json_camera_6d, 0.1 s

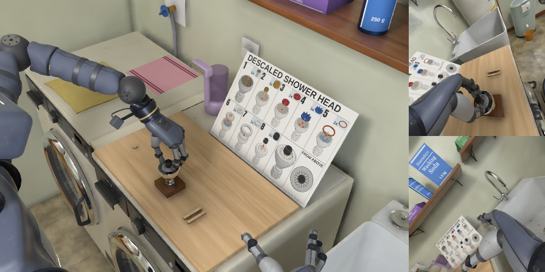R 132 178 743, -8 -57 82, 100 0 10, 96, tips 15 -12 123, 21 106 124, 4 106 125, -13 107 122, -28 104 102. L -98 70 1173, 0 76 65, -90 -28 33, 26, tips 15 -26 125, 24 -68 125, 6 -68 125, -10 -41 65, -21 -40 58. Camera 930, 0 -76 -64
{"right": {"position": [0.132, 0.178, 0.743], "rotation": [0.060, -0.825, -0.562, 0.995, 0.005, 0.099], "gripper": 0.096, "thumb": [0.015, -0.012, 0.123], "index": [0.021, 0.106, 0.124], "middle": [0.004, 0.106, 0.125], "ring": [-0.013, 0.107, 0.122], "little": [-0.028, 0.104, 0.102]}, "left": {"position": [-0.098, 0.070, 1.173], "rotation": [-0.433, 0.584, -0.686, -0.901, -0.284, 0.327], "gripper": 0.026, "thumb": [0.015, -0.026, 0.125], "index": [0.024, -0.068, 0.125], "middle": [0.006, -0.068, 0.125], "ring": [-0.010, -0.041, 0.065], "little": [-0.021, -0.040, 0.058]}}

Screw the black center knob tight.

{"right": {"position": [0.132, 0.178, 0.743], "rotation": [0.060, -0.825, -0.562, 0.995, 0.005, 0.099], "gripper": 0.096, "thumb": [0.015, -0.012, 0.123], "index": [0.021, 0.106, 0.124], "middle": [0.004, 0.106, 0.125], "ring": [-0.013, 0.107, 0.122], "little": [-0.028, 0.104, 0.102]}, "left": {"position": [-0.099, 0.070, 1.171], "rotation": [-0.168, 0.633, -0.756, -0.986, -0.111, 0.126], "gripper": 0.027, "thumb": [0.014, -0.026, 0.125], "index": [0.024, -0.067, 0.125], "middle": [0.006, -0.068, 0.126], "ring": [-0.010, -0.040, 0.066], "little": [-0.021, -0.040, 0.060]}}
